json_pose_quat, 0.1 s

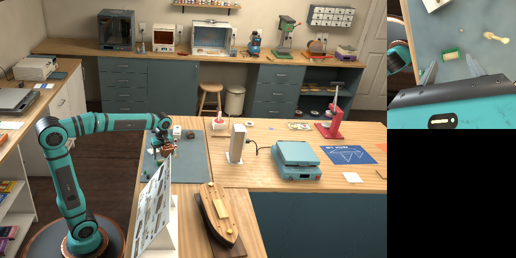R 473 243 71, 0 0 -100, 92 38 0, 68. Base. Camera 537 -1240 1127, 6 86 -51, 100 -4 6
{"arm": {"position": [0.473, 0.243, 0.071], "rotation": [0.000, -0.556, -0.831, 0.000], "gripper": 0.068}, "base": [0.000, 0.000, 0.000]}

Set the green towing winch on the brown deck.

{"arm": {"position": [0.472, 0.242, 0.056]}}
